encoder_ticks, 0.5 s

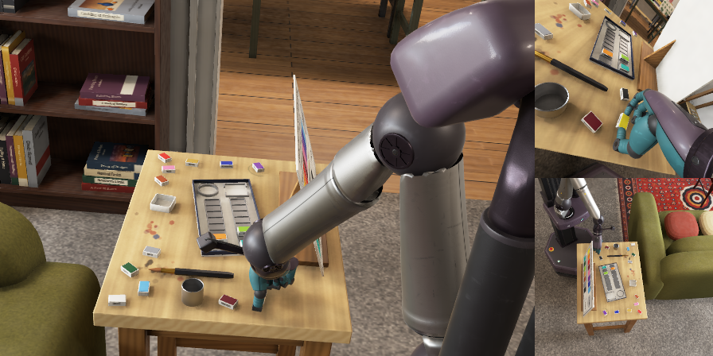R joints -37 18 -17 126 -60 31 113, 448 57 4, 0 0 -100, 77 -64 0, 14, tips 17 26 107, 17 66 108, 7 44 71, -10 41 62, -21 39 56. Torso joints 545. Base. Camera -326 554 818, 72 -45 -52, -48 -87 9
1623,2256,1851,3484,1369,2401,3329,14,17,26,107,17,66,108,7,44,71,-10,41,62,-21,39,56,545,0,0,2048

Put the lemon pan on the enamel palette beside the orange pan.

1651,2340,1871,3291,1575,2603,3318,0,17,33,104,19,58,104,7,44,65,-10,41,58,-21,40,53,545,0,0,2048
